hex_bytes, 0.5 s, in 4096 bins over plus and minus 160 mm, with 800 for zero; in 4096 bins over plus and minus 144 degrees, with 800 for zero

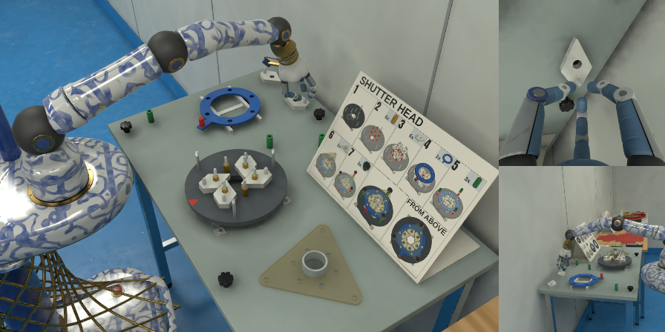R 123 937 1299, 32 93 18, 83 -36 41, 22, tips 0 -19 147, 16 9 146, -16 10 147. Base. Camera 994, -3 69 73, 100 4 0

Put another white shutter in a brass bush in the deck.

7F57D28E0800800800F368008648037AC7D68088577D2804800800800
